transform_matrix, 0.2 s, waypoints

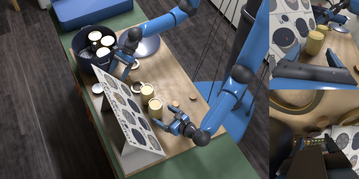R 630 -135 56, 67 24 -71, -34 94 0, 71. L 557 188 66, 24 -92 -32, -97 -25 0, 86. Base. Camera 941 781 1288, -23 -53 -82, -87 48 -6
right matrix: -0.663 -0.342 0.665 0.630 -0.243 0.940 0.241 -0.135 -0.708 -0.002 -0.707 0.056; gripper: 0.071
left matrix: 0.087 -0.967 0.239 0.557 -0.313 -0.254 -0.915 0.188 0.946 0.005 -0.325 0.066; gripper: 0.086
base: 0.000 0.000 0.000

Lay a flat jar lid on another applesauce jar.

right matrix: -0.664 -0.343 0.665 0.634 -0.243 0.940 0.241 -0.134 -0.707 -0.002 -0.707 0.052
left matrix: 0.086 -0.967 0.239 0.559 -0.313 -0.254 -0.915 0.180 0.946 0.004 -0.325 0.064
